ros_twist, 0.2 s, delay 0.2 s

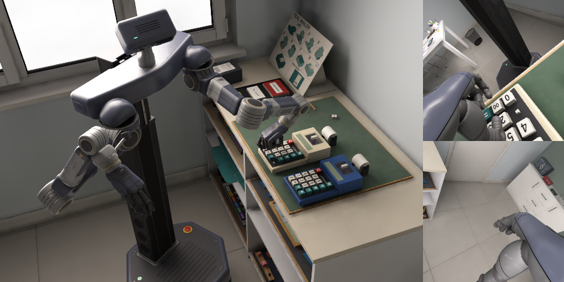R 277 -365 319, 1 0 -100, 100 1 1, 96, tips 15 -12 123, 21 106 124, 4 106 125, -13 107 122, -28 104 102. L 330 332 69, 1 0 -100, 64 77 1, 21, tips 17 -22 107, 17 -71 108, 7 -45 68, -10 -41 61, -22 -40 55. Base. Camera 1175 -1051 1406, -50 60 -62, 80 60 -7

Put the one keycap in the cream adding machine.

right_twist: {linear: {x: 0.000, y: 0.000, z: 0.000}, angular: {x: 0.00, y: 0.00, z: 0.00}}
right_gripper: {position: 0.096}
right_thumb: {thumb_x: 0.000, thumb_y: 0.000, thumb_z: 0.000}
right_index: {index_x: 0.000, index_y: 0.000, index_z: 0.000}
right_middle: {middle_x: 0.000, middle_y: 0.000, middle_z: 0.000}
right_ring: {ring_x: 0.000, ring_y: 0.000, ring_z: 0.000}
right_little: {little_x: 0.000, little_y: 0.000, little_z: 0.000}
left_twist: {linear: {x: 0.056, y: 0.231, z: 0.012}, angular: {x: -0.01, y: 0.00, z: -1.11}}
left_gripper: {position: 0.020}
left_thumb: {thumb_x: 0.000, thumb_y: 0.000, thumb_z: 0.000}
left_index: {index_x: 0.000, index_y: 0.000, index_z: 0.000}
left_middle: {middle_x: 0.000, middle_y: 0.000, middle_z: 0.000}
left_ring: {ring_x: 0.003, ring_y: -0.002, ring_z: 0.009}
left_little: {little_x: 0.001, little_y: -0.003, little_z: 0.006}
cmd_vel: {linear: {x: 0.000, y: 0.000}, angular: {z: 0.00}}
